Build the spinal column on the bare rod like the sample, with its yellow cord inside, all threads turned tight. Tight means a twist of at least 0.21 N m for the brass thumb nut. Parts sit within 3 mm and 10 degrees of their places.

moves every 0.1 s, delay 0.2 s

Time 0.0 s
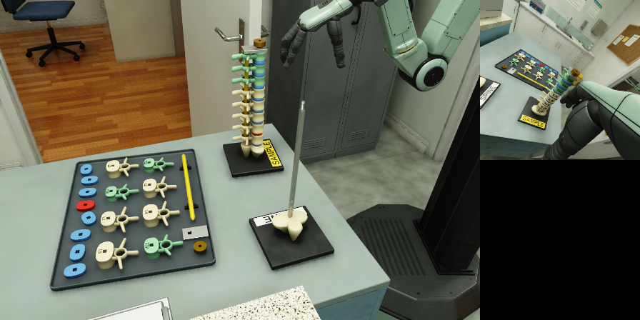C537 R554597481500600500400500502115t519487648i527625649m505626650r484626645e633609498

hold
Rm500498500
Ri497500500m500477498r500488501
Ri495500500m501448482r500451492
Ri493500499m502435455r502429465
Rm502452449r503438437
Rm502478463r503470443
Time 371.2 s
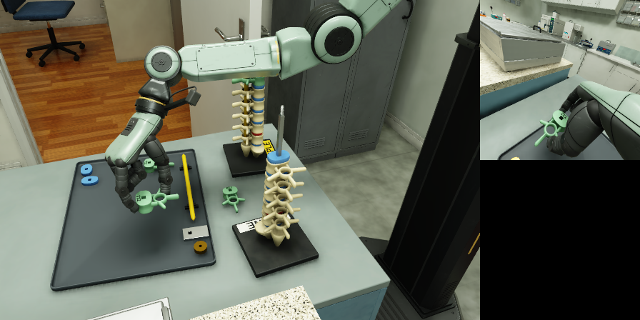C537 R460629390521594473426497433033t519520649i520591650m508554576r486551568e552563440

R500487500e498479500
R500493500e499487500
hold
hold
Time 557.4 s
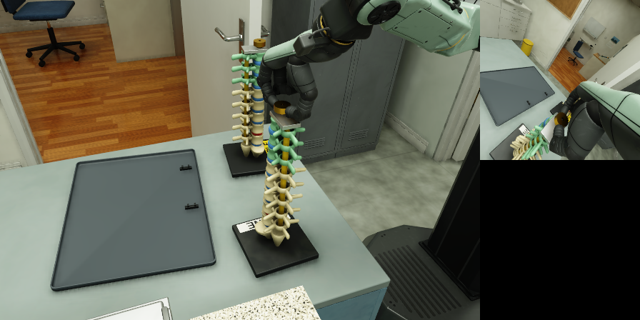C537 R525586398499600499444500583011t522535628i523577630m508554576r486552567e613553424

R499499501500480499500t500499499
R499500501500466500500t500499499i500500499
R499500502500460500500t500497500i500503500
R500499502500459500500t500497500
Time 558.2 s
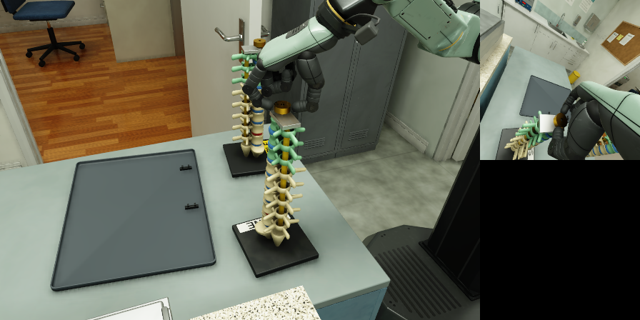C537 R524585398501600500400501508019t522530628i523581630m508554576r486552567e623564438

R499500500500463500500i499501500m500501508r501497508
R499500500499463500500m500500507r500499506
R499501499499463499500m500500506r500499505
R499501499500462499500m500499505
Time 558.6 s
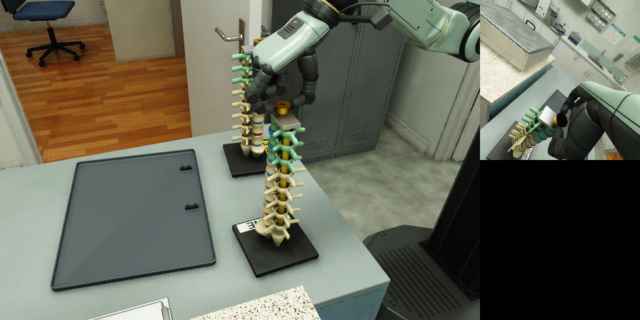C537 R524585398500600500412500453018t522531628i523582630m508554585r487549576e621565445

R499501499500462500500
R499500499499462500500
R499499499499461499500
R500499499500459499500
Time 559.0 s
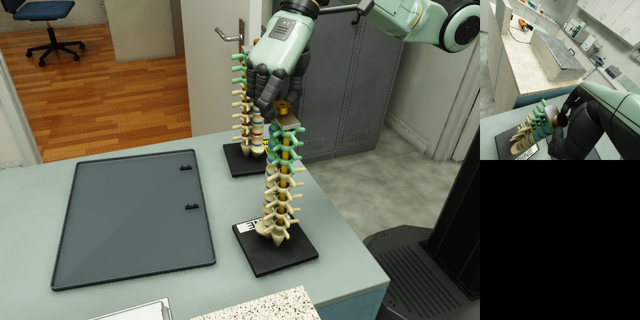C537 R524585397499600500452500412017t522531628i523582630m508553589r487548579e611560448

R500500499500459500500
R500500499500461499500
R500499499500464499500
R500499499500467500500
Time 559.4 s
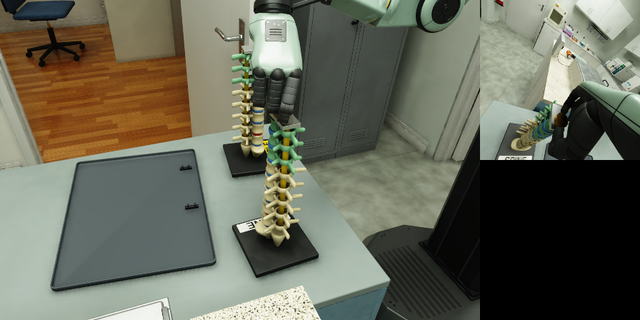C537 R524586397499600500504500400017t522531628i523582630m508553589r487548579e601551447

R501499499500470500500
R501499500500480499500
hold
R500499500500499500500
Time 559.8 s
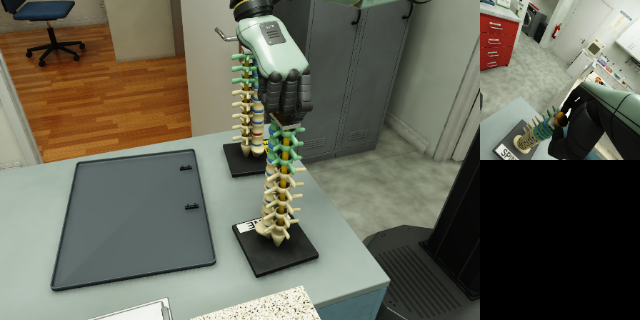C537 R524585397500600500550500413017t522531628i523582630m508553589r487548579e588536443

hold
Rt500501500
Rt500504501i500496501
R500501499
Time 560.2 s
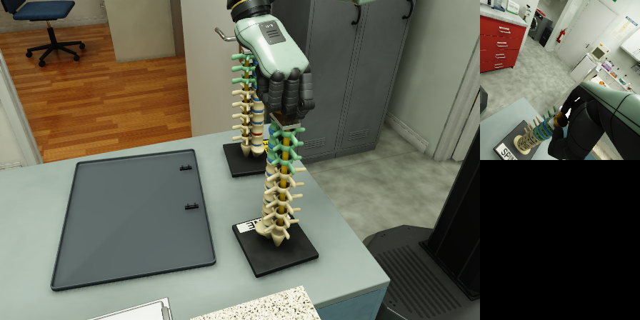C537 R524585397500600500553500415017t522531628i523582630m508553589r487548579e586533442

R500501500500501500500t500504500i500495500
Rt500499499i500499499
R500500500500501500500t501504497i501494497m500500498r500500498
R500500500500502500500t502509496i502490495m500500496r500500496
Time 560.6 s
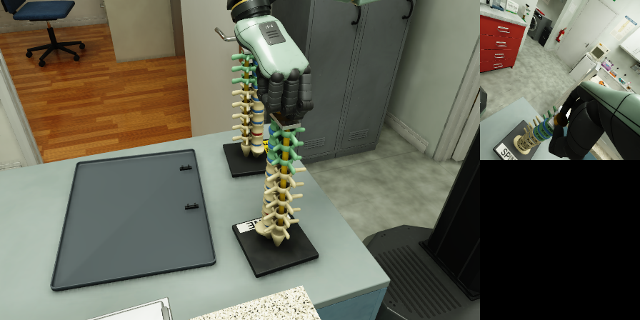C537 R524585397500600500552500415013t522533629i523579631m508553589r487548579e586533442

R500500500500508500500
R500500501500517500500t501506499i501493498m500500496r500500496
R500500501500526500500t500505499i500495499m500500496r500500497
R500501501500532500500i501495499m500500496r500500497
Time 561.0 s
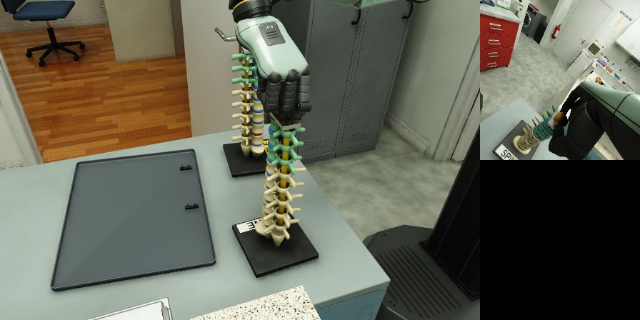C537 R524586396500600500540500408011t523534628i524577630m508553585r487548575e589538444

R500502501500534500500t500507498i501493498m500500496r500501497
R500502501500536500500t501508497i502491496m500500496r500501497
R501503501500539500500t501510496i501490495r500501497
R501503501500540500500t502511496i502488495m500500497r500501497
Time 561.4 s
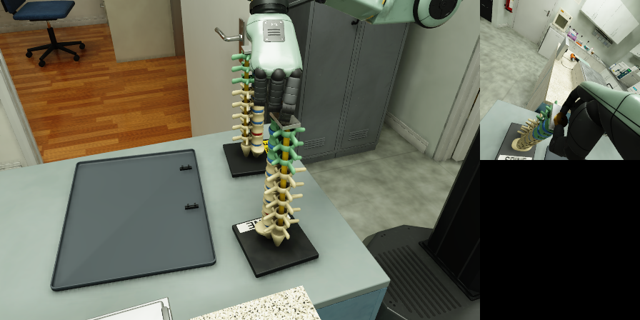C537 R524585397500600500496500400011t522535628i523577630m508553581r487549572e598549447

R501503501500538500500m500501497
R501503501501537500500t502511496r500501498
R501503500501537500500r500502499
R501503500501537500500
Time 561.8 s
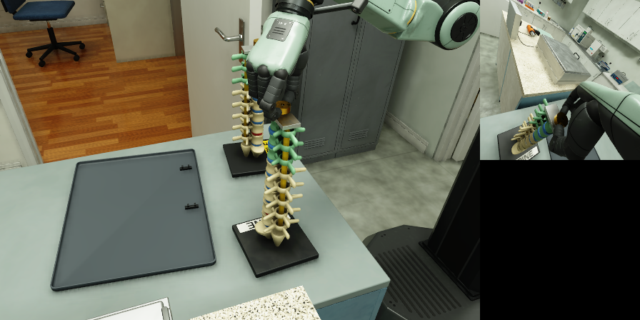C537 R524586398501600499435500424011t522535628i524577630m508554576r487550568e615562447

R501503500501537500500
R501503500501537500500
R501503499501537500500
R501503499501537500500
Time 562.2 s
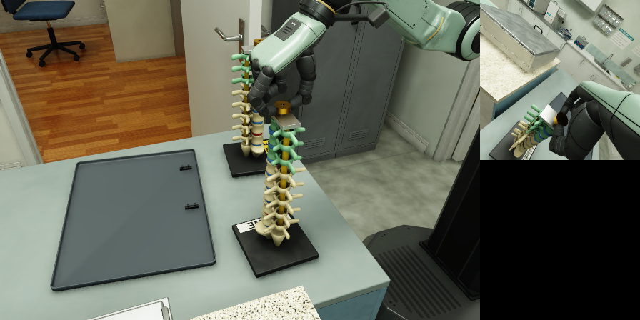C537 R524586398501600499406500465011t523535628i524577630m508554576r487552568e621565445

R501503499502538500500
R501503499502538499500
R500503499501538499500
R500503499501539499500
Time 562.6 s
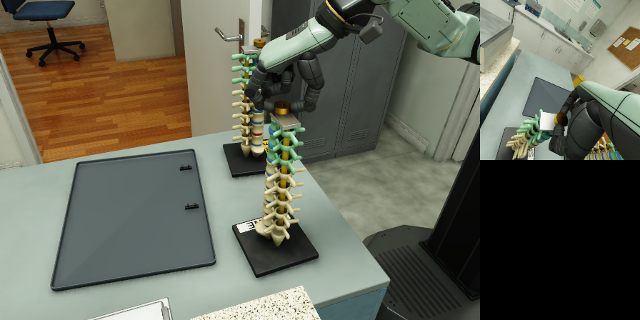C537 R525586398500600498402500522011t523535628i524577630m508554576r487552568e623564438

R500503499502540499500
R500503498502539499500
R500502499501526499500
hold
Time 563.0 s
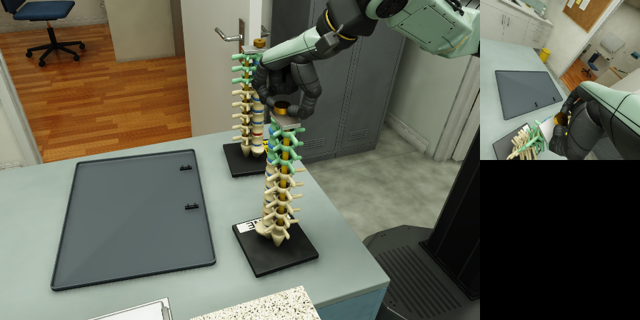C537 R525586398499600499438501578011t522535628i524577630m508554576r487552568e615554425

R499502500
R499502500501500499500
hold
Rt501509497i502491497
